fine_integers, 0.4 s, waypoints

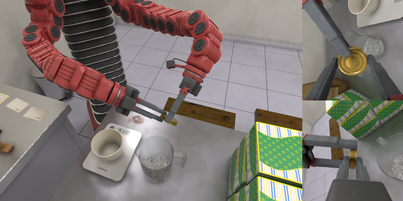R 785 74 234, 43 73 -53, 32 -68 -66, 13. L 798 100 222, 32 -68 -66, -54 44 -72, 60. Camera 1099 -81 695, -62 25 -74, 41 91 -4
78521,7431,23423,-22101,-1481,-6958,1290,79793,10045,22239,-10297,26144,-12708,5954

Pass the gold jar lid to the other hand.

78747,7392,23348,-22205,-1418,-7023,0,79790,10067,22239,-10283,26157,-12744,7754
